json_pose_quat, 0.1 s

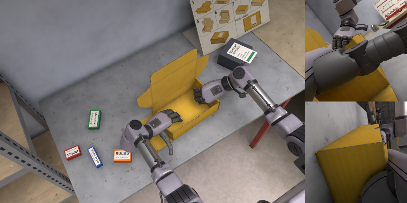R 561 -104 19, 61 24 -75, -22 97 13, 43, tips 14 -16 121, 20 40 110, 5 43 118, -10 42 115, -29 51 107. L 516 65 -4, 6 -49 -87, -11 86 -50, 82, tips 118 7 27, 24 -91 126, 5 -89 127, -14 -84 122, -37 -92 108. Base. Camera 115 309 1028, 46 -20 -86, -52 -85 -8
{"right": {"position": [0.561, -0.104, 0.019], "rotation": [0.336, -0.085, 0.933, 0.098], "gripper": 0.043, "thumb": [0.014, -0.016, 0.121], "index": [0.020, 0.040, 0.110], "middle": [0.005, 0.043, 0.118], "ring": [-0.010, 0.042, 0.115], "little": [-0.029, 0.051, 0.107]}, "left": {"position": [0.516, 0.065, -0.004], "rotation": [0.013, -0.061, 0.965, -0.256], "gripper": 0.082, "thumb": [0.118, 0.007, 0.027], "index": [0.024, -0.091, 0.126], "middle": [0.005, -0.089, 0.127], "ring": [-0.014, -0.084, 0.122], "little": [-0.037, -0.092, 0.108]}, "base": [0.000, 0.000, 0.000]}

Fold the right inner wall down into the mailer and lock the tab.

{"right": {"position": [0.555, -0.111, 0.024], "rotation": [0.369, -0.070, 0.919, 0.122], "gripper": 0.040, "thumb": [0.014, -0.014, 0.122], "index": [0.020, 0.041, 0.112], "ring": [-0.010, 0.042, 0.114], "little": [-0.029, 0.052, 0.108]}, "left": {"position": [0.508, 0.062, -0.017], "rotation": [0.006, -0.062, 0.963, -0.262], "gripper": 0.081, "index": [0.025, -0.091, 0.126], "middle": [0.005, -0.086, 0.125], "little": [-0.038, -0.092, 0.108]}}
